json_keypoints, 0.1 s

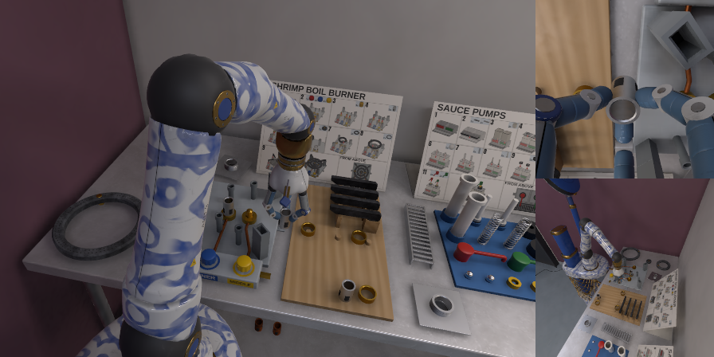R 445 -133 117, 0 -1 -100, 47 88 -1, 24, tips 0 -21 145, 16 10 145, -17 9 145. Base. Camera -159 -168 701, 77 11 -62, 18 -98 6
{"arm": {"points": [444.7, -132.4, 236.8, 434.4, -152.4, 117.0, 455.1, -113.7, 116.7], "thumb": [0.0, -21.3, 145.5], "index": [16.4, 9.9, 145.5], "middle": [-17.1, 9.2, 145.2]}, "base": [0.0, 0.0, 0.000]}

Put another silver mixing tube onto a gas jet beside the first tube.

{"arm": {"points": [473.5, -78.4, 235.6, 467.2, -92.3, 115.7, 479.9, -66.0, 115.6], "thumb": [0.0, -8.9, 140.0], "index": [1.0, 0.4, 137.1], "middle": [-2.0, 1.1, 137.7]}, "base": [0.1, 0.2, 0.000]}
